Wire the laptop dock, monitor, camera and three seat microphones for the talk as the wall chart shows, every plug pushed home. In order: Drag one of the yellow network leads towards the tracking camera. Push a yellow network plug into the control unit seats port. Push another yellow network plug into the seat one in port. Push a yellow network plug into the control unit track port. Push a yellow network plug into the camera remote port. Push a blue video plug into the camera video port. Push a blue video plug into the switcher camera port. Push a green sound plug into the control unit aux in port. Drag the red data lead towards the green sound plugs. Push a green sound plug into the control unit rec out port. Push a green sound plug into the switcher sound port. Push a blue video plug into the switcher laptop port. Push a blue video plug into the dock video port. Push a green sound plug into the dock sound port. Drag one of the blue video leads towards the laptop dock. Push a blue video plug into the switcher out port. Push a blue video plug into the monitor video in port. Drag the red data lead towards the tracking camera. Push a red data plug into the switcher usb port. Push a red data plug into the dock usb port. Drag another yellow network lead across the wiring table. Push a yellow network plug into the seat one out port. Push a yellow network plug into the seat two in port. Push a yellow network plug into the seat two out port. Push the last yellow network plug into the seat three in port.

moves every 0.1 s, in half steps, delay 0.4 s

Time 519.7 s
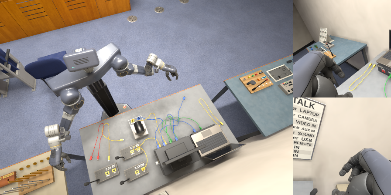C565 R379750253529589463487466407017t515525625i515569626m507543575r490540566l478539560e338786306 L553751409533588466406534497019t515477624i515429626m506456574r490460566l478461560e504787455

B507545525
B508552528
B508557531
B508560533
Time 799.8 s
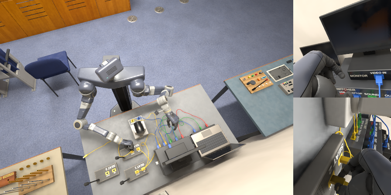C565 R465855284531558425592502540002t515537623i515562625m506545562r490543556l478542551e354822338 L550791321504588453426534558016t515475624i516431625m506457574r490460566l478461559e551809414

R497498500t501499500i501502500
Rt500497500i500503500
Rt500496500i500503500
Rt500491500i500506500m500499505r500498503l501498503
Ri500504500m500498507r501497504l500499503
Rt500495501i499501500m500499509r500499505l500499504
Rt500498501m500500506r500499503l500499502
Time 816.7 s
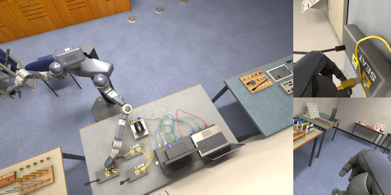C565 R217791388483588456413466465015t515526625i515568626m507543574r490540566l478539560e241821462 L428848246530561427593499537004t518467624i516441625m506455563r490457556l478458551e455809366

L501506503497504492500
L501508503
L501508503
L499510502
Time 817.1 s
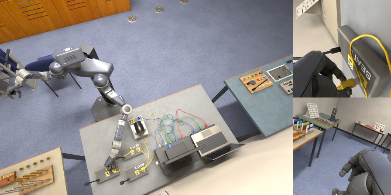C565 R217791388483588456413466465015t515526625i515568626m507543574r490540566l478539560e241821462 L428850246532557424594490532004t516467624i516441626m506455563r490457556l478458551e455810366

L499508502
hold
Lt502489497i502512496
Lt503487496i503514495
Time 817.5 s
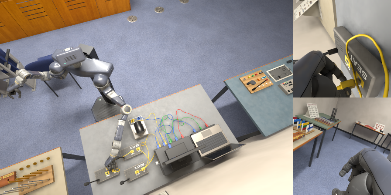C565 R217791388483588456413466465015t515526625i515568626m507543574r490540566l478539560e241821462 L428852245532556423594489532004t515467624i516441626m506455563r490457556l478458551e454811366

Lt503485495i503516494
Lt503482494i503519493
L501500503t503481493i503521492
L501494503
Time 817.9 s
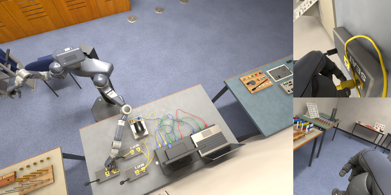C565 R217791388483588456413466465015t515526625i515568626m507543574r490540566l478539560e241821462 L428852246532556423594489532004t514467624i516441626m506455563r490457556l478458551e454811366

L502484501t504481493
L502480501t503485495i502516494
L501486503t502492498i501510497m500500499
Li501509497
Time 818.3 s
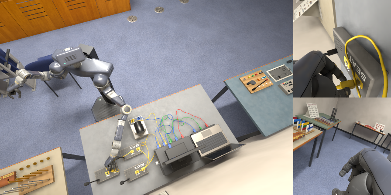C565 R217791388483588456413466465015t515526625i515568626m507543574r490540566l478539560e241821462 L428852246532556423594489531003t515466624i516441626m506455563r490457556l478458551e454811366

hold
Lt500491497
hold
hold
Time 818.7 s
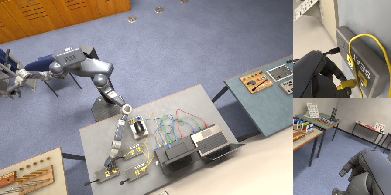C565 R217791388483588456413466465015t515526625i515568626m507543574r490540566l478539560e241821462 L428849246532556424594489532004t516467624i516441626m506455562r490457556l478458551e455810366

L498498504
L497498503
hold
hold
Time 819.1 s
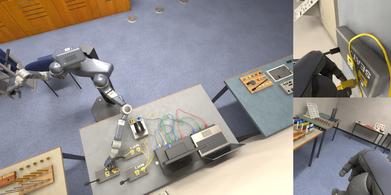C565 R217791388483588456413466465015t515526625i515568626m507543574r490540566l478539560e241821462 L428849246532556423594489532004t516467624i516441626m506455562r490457556l478458551e455810366

hold
L503500503498500504500
L504500502498500510500e498508504
L504502502497500512500
L503502503498498510500
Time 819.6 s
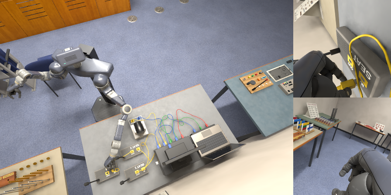C565 R217791388483588456413466465015t515526625i515568626m507543574r490540566l478539560e241821462 L428849246532556423594489532004t516467624i516441626m506455562r490457556l478458551e455810366

L503502503498498508500
L501500503497500507500
L501504503
L501506503
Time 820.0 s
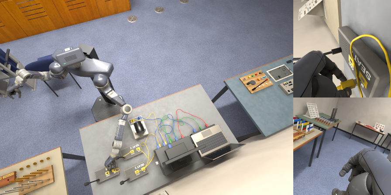C565 R217791388483588456413466465015t515526625i515568626m507543574r490540566l478539560e241820462 L428850246529556423595495532004t516467624i516441626m506455562r490457556l478458551e455812367

L499508502
L499510502
Lt499491498m500500501
hold
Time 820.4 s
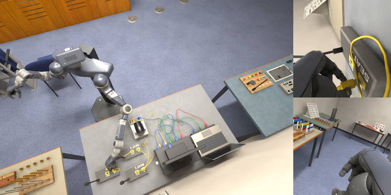C565 R217791388483588456413466465015t515526625i515568626m507543574r490540566l478539560e241821462 L428851246527556422595500532004t516467624i516441626m506455562r490457556l478458551e454815368

hold
hold
L502504501t501489497i502512496l501501500
L504510502t501484495i503517494
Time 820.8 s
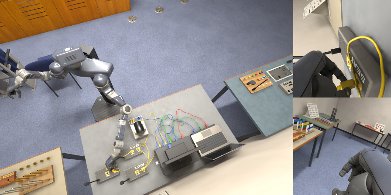C565 R217791388483588456413466465015t515526625i515568626m507543574r490540566l478539560e241820462 L428852246527556422595500532004t516467624i516441626m506455562r490457556l478458551e453816368

L505514503t502480493i504521492
L507516503t503477491i505524489
L509518504t503475490i504528487
L510522502t504473488i505531484
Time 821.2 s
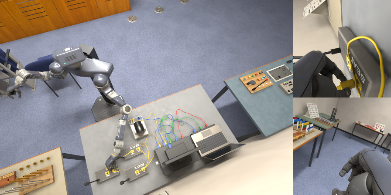C565 R217791388483588456413466465015t515526625i515568626m507543574r490540566l478539560e241821462 L428853246527556422595500532004t515467624i516441626m506455563r490457556l478458551e453816368

L510522502t505470486i507533482
L512524503
L512526503
L512526503t506472487
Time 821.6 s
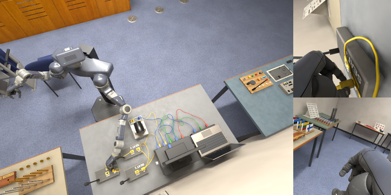C565 R217791388483588456413466465015t515526625i515568626m507543574r490540566l478539560e242821462 L428854246526556421595500532003t514465624i516441626m506455563r490457556l478459551e452818368

L512526503504498500500
hold
hold
L508512502
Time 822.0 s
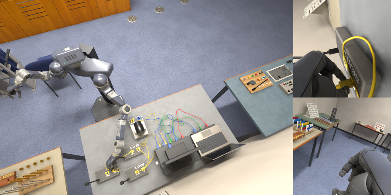C565 R216791388483588456413466465015t515526625i515568626m507543574r490540566l478539560e242821462 L429855246526555421595501532001t513464623i515440626m507454563r490457556l478459551e452819368

L505506503
L504500502
L501494503
hold
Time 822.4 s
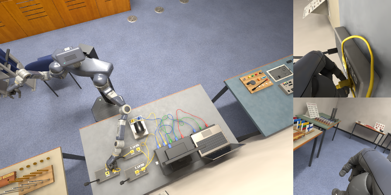C565 R216791388483588456413466465015t515526625i515568626m507543574r490540566l478539560e241821462 L429856246526556421595501532002t514464623i515440626m507454563r490457556l478459551e452819369

L503496504
hold
hold
Lt503478491i505526489
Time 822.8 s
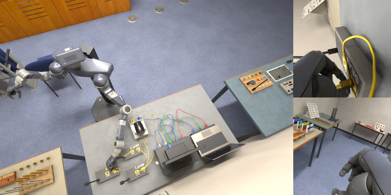C565 R217791387483588456413466465015t515526625i515568626m507543574r490540566l478539560e241821462 L429855246527557422595500533002t515464624i516440626m507454563r490457556l478459551e452818368

L503498503t501492497i502509497
Lt500501500i500499500
Lt500502500i500498500
L501494507t500503500i499498500
L499490511t500504500i499497499e512490503
L497480516t500508500i500494499m500502504r500501504l500501503
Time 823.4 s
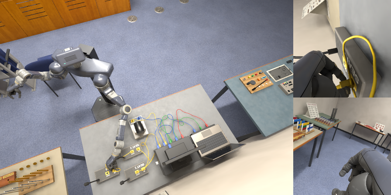C565 R217791388483588456413466465015t515526625i515568626m507543574r490540566l478539560e241820462 L429855246527557422595500532003t515465624i516439626m507454563r490457556l478459551e453818368

L493470521i500494499m500501504r500501503
L494454522500496500500t500504501i500497500m500500505r500502507l500502506
L494442522501492503500m500500506r500501504l500501503
L496440527505482509500m500500504e526464510
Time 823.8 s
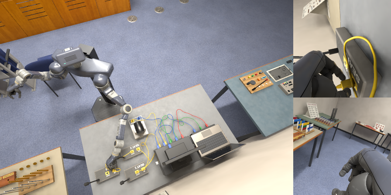C565 R217791388483588456413466465015t515526625i515568626m507543574r490540566l478539560e241821462 L429854248527557422594500533009t515469624i515435626m507455563r490457556l478459551e454817369

L496444531511474514500i500501500m500499503r500500502l501500502e517480510
L498442537515468520500m500500502r500500502e508498510
L502438547519462526500r500500502e508500512
L507434556519458531500r500500502l500500502e511494514
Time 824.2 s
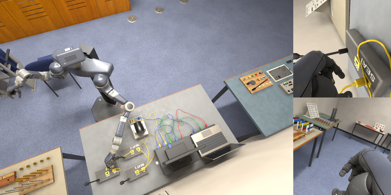C565 R217791388483588456413466465015t515526625i515568626m507543574r490540566l478539560e241820462 L428844252530558424593501537016t515474625i515431625m507456570r490459562l478461556e460811372

L509434561517456534500m500500502e515488516
L511438562515458538500e515488516
L512440565515458540500r500500501
L514442566512458541500
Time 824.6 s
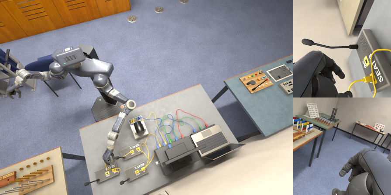C565 R217791388483588456413466465015t515526625i515568626m507543574r490540566l478539560e241820462 L428831262536571440580509560016t515474625i515431625m507456572r490459564l479461558e463809375

L515442567507460541500
L516444569506460540500
L518448570505460542500e515496529
L519448568502460543500e515498534
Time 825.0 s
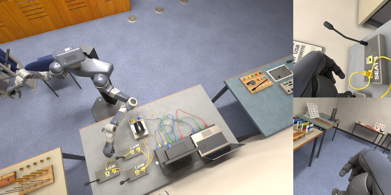C565 R217791388483588456413466465015t515526625i515568626m507543574r490540566l478539560e241821462 L430819276530586459553520582016t515474625i515431625m507456574r490459566l478461559e466807379

L519450568499460541500e511506534
L519452568495460540500e508512535
L520456567492460540500e506514534
L521460563490460540500
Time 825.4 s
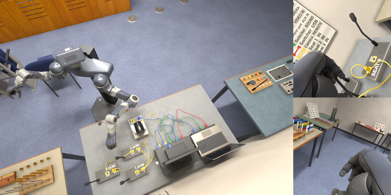C565 R217791388483588456413466465015t515526625i515568626m507543574r490540566l478539560e241821462 L433807291513594469518529594016t515474625i515431625m507456574r490459566l478461559e469807386

L520466558488462534500
L517470548487464527500
L513480535492472518500
L510486522496482509500
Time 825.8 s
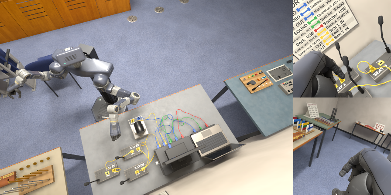C565 R217791388483588456413466465015t515526625i515568626m507543574r490540566l478539560e242821462 L437797305494593465480533592016t515474625i515431625m507456574r490459566l478461559e471809393

L504494511498492504500
hold
L501500503
hold
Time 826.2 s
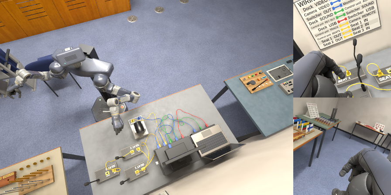C565 R217791388483588456413466465015t515526625i515568626m507543574r490540566l478539560e241820462 L440791314488589455453534581016t515474625i515431625m507456574r490459566l478461559e471812398

B500500502
B498501512
B496503528
B494504545
B492504557
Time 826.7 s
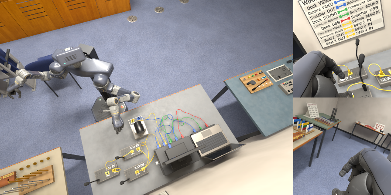C565 R217791388483588456413466465015t515526625i515568626m507543574r490540566l478539560e241820461 L440791315488588455451534580016t515474625i515431625m507456574r490459566l478461559e472812398

L503500502 B491505565
B491505566
B492505562
B493504553
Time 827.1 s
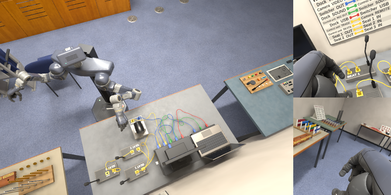C565 R223791378487588455416466458015t515526625i515568626m507543574r490540566l478539560e242821454 L452791322491588454445534576016t515474625i515431625m507456574r490459566l478461559e476812408

B495503539
B497502522
hold
hold
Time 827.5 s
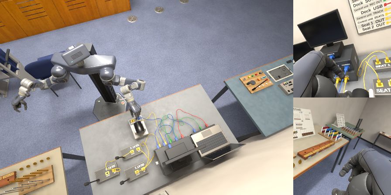C565 R243791356495588453426466443015t515526625i515568626m507543574r490540566l478539560e247820434 L478791345500588453431534564016t515474625i515431625m507456574r490459566l478461559e485812434

hold
hold
hold
hold
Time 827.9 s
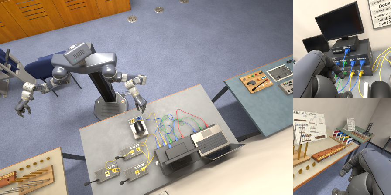C565 R252791348499588453430466437015t515526625i515568626m507543574r490540566l478539560e250820426 L487791356504588453426534558016t515474625i515431625m507456574r490459566l478461559e487812445

hold
hold
hold
hold
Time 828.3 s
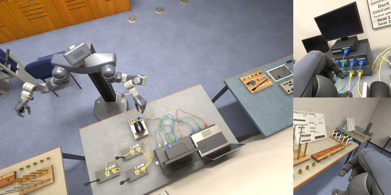C565 R252791348499588453430466437015t515526625i515568626m507543574r490540566l478539560e250820426 L487791356504588453427534559016t515474625i515431625m507456574r490459566l478461559e487812445

hold
hold
hold
hold
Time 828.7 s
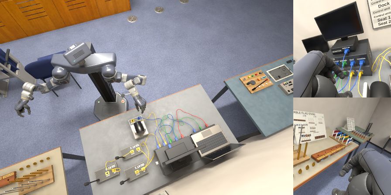C565 R252791348499588453430466437015t515526625i515568626m507543574r490540566l478539560e250820426 L487791356504588453427534559016t515474625i515431625m507456574r490459566l478461559e487812445

hold
hold
hold
hold
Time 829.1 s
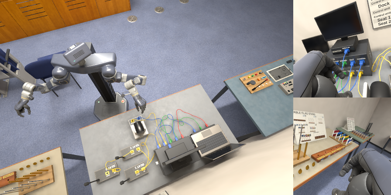C565 R252791348499588453430466437015t515526625i515568626m507543574r490540566l478539560e250820426 L487791356504588453427534559016t515474625i515431625m507456574r490459566l478461559e487812445

done
